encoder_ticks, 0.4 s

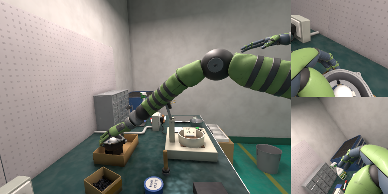R joints -9 -23 24 140 63 -17 6, 459 -50 542, 54 77 -34, 84 -54 10, 118, tips 15 -28 141, 23 110 144, 6 110 144. L joints 14 57 -19 64 97 -26 -25, 845 630 95, 64 5 -76, 9 -100 1, 104, tips 15 23 142, 23 -97 144, 6 -96 144. Torso joints 486. Camera 146 852 434, 83 -54 -16, -55 -83 -6
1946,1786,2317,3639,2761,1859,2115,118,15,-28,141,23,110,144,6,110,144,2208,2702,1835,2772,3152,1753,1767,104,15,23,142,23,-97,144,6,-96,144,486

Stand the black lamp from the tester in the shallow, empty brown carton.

1946,1786,2316,3640,2760,1859,2116,118,15,-28,141,23,110,144,6,110,144,2210,2723,1825,2767,3132,1761,1800,89,17,-11,149,21,-67,141,6,-80,143,486
